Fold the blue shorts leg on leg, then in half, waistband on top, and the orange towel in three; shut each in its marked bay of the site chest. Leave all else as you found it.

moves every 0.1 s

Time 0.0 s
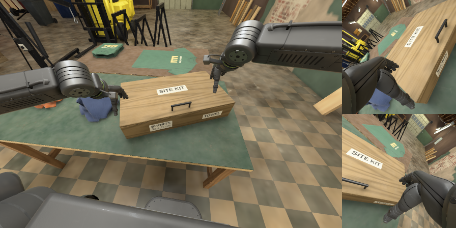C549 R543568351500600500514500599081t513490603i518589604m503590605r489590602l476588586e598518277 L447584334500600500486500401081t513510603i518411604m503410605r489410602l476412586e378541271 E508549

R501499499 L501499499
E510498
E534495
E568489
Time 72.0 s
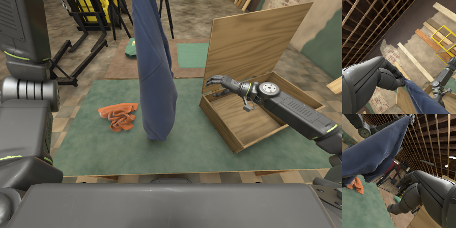C556 R546596347437571533438429533052t513507605i518572605m503572605r489572602l477575592e620576260 L483507332574567505433574495000t512468605i518457606m503458607r490462602l477461592e408557301 E500556

R497499501501495500500 L500496488500511499500e501495501
R497498501500495500500 L500496488500511499500e503496502
R497498501500495500500e494507508 L500497489500511499500t509454466e503497502
R497498501500495500500e494507508 L500497489499511499500e505497501
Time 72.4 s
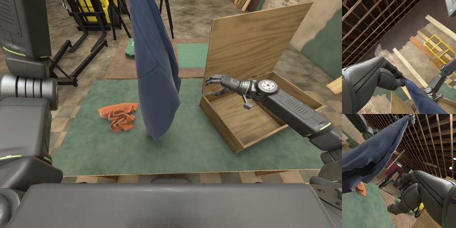C556 R545595348435571529436429529052t513507605i518572605m503572605r489572602l477575592e618578262 L484506328575566495434575504000t512468605i518457606m503458607r490462602l477461592e408555301 E500556

R497499500500496500500 L500497489499511499500e502497501
R497498500500496500500 L500497489499511498500e505498503
R497498500500495500500 L500497489500510498500e507499504
R497498501500495500500 L500497490500510499500e510501505
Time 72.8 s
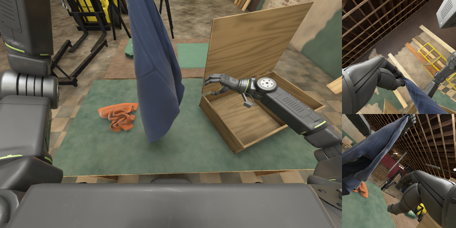C556 R544595348434571525434429526052t513507605i518572605m503572605r489572602l477575592e617579264 L484505324575565485436576512000t512467605i518457606m503458607r490462602l477461592e409554302 E500556

R497499501500495500500 L500497490500511499500e510499505
R497499500500496500500 L501498490500511499500
R498499500500496500500 L501498490500511499500
R497499500500495500500 L501498490500511499500e508497504
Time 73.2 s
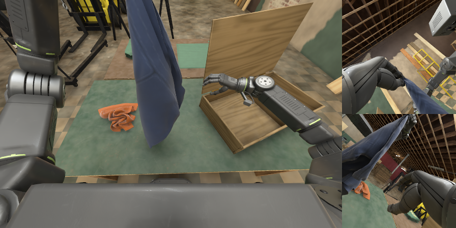C556 R544595348432570522433429522052t513507605i518572605m503572605r489572602l477575592e615581267 L484506321573564475439577520000t512467605i518457606m503458607r490462602l477461592e413555304 E500556

R497499500500495500500 L501498491499511499500e506496503
R497499500500495499500 L501498492499511499500e506495503
R498498500500495499500 L501498492500511499500e502492501
R498498500501495500500 L502498491500511499500e498487500
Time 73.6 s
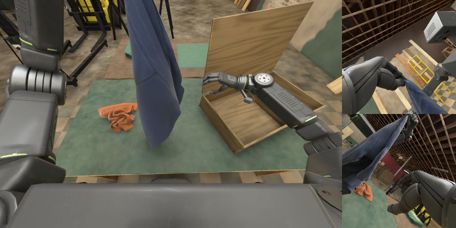C556 R543595349432571517431430518052t513507605i518572605m503572605r489572602l477575592e613581270 L485504318570563465443578527000t512467605i518457606m503458607r490462602l477461592e414552305 E500556

R498498500501496500500e495501505 L502499491500511499500e492481496
R498499499500496500500 L501499492499510498500e490478495
R498499499500496500500 L501499494499508498500e493482496
R498499499500497500500 L501499494499506498500e497489498
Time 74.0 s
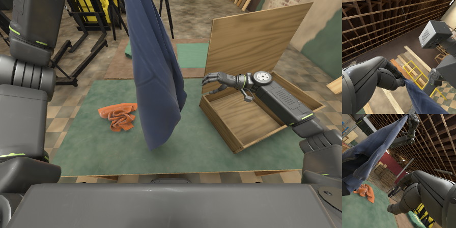C556 R542595349431571514431429514052t513507605i518572605m503572605r489572602l477575592e612581272 L486505315566562457448579534000t512467605i518457606m503458607r490462602l477461592e411546303 E500556

R498499499500498500500
hold
hold
hold
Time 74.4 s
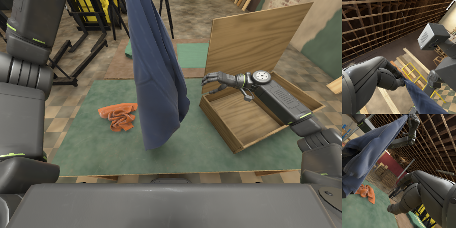C556 R542595349430571513431429513052t513507605i518572605m503572605r489572602l477575592e611581272 L486505314565561454450579535000t512467605i518457606m503458607r490462602l477461592e411545303 E500556

hold
hold
hold
hold
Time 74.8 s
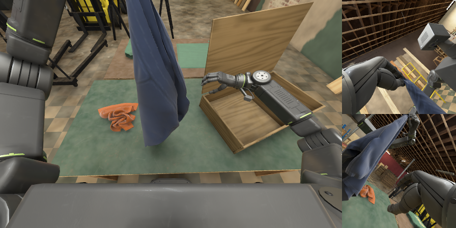C556 R542595349430571513431429513052t513507605i518572605m503572605r489572602l477575592e611581273 L486505314565561454450579535000t512467605i518457606m503458607r490462602l477461592e411545303 E500556

hold
hold
hold
hold
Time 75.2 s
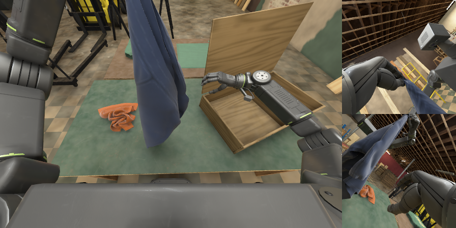C556 R542595349430571513431429513052t513507605i518572605m503572605r489572602l477575592e611581273 L486505314565561454450579535000t512467605i518457606m503458607r490462602l477461592e411545303 E500556

hold
hold
hold
hold
